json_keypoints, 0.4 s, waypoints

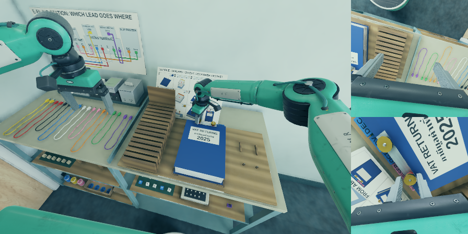R 717 -25 97, 1 0 -100, -89 46 -1, 32. L 436 325 378, 0 0 -100, 0 100 0, 110. Base. Camera 138 15 680, 70 11 -70, 16 -99 0
{"right": {"points": [715.8, -25.5, 217.4, 739.5, -37.3, 97.6, 693.6, -13.5, 97.3]}, "left": {"points": [436.4, 325.1, 498.3, 436.0, 389.8, 378.1, 436.0, 259.8, 378.4]}, "base": [0.0, 0.0, 0.000]}

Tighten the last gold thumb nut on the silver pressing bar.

{"right": {"points": [714.1, -25.7, 215.4, 740.4, -27.6, 95.5, 688.8, -23.7, 95.3]}, "left": {"points": [435.2, 324.0, 498.9, 435.0, 388.9, 378.9, 435.1, 258.9, 379.0]}, "base": [0.2, -0.4, 0.000]}
